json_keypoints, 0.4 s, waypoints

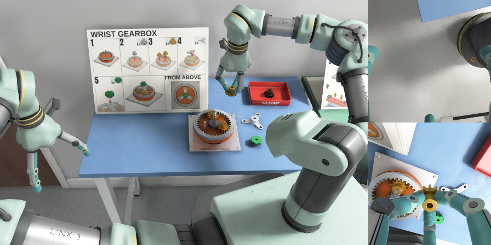R 548 -121 143, 1 0 -100, -44 -90 0, 16, tips 0 -16 146, 14 8 147, -14 8 146. L 398 445 177, 0 0 -100, 0 -100 0, 142, tips 0 82 147, 71 -41 147, -71 -41 147. Camera -145 262 803, 65 -20 -73, -31 -95 -1
{"right": {"points": [546.7, -120.6, 263.0, 556.1, -104.5, 143.1, 540.3, -136.9, 142.9], "thumb": [0.0, -15.9, 146.4], "index": [14.1, 7.9, 146.5], "middle": [-13.8, 7.9, 146.3]}, "left": {"points": [398.2, 445.7, 297.3, 398.1, 364.4, 177.5, 397.9, 526.5, 177.1], "thumb": [0.0, 82.0, 146.6], "index": [71.1, -41.0, 146.5], "middle": [-71.1, -41.0, 146.5]}}

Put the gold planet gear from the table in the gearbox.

{"right": {"points": [502.4, -55.4, 273.1, 503.8, -44.4, 153.1, 502.3, -65.7, 153.0], "thumb": [0.0, -7.4, 142.8], "index": [2.9, 1.4, 141.0], "middle": [-2.9, 2.8, 141.2]}, "left": {"points": [398.3, 445.6, 297.3, 398.3, 364.3, 177.4, 398.0, 526.4, 177.1]}}
